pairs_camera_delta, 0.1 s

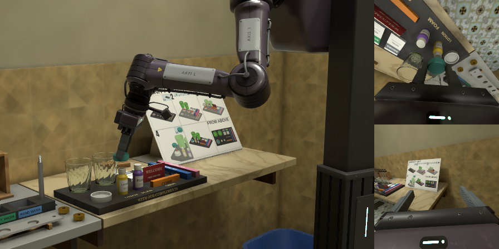R 591 -117 1989, -95 1 30, 30 -14 94, 110. L -183 78 1481, -31 93 21, -10 18 -98, 43. Base. Camera 1290, 0 -98 -18

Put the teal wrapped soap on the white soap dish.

R: position x=+0 y=+0 z=+0 | L: position x=-32 y=+22 z=-33 rotation rx=+0.0 ry=-7.9 rz=-1.2 grip=-2 | base forward=+0 left=+0 turn_left=+0.0
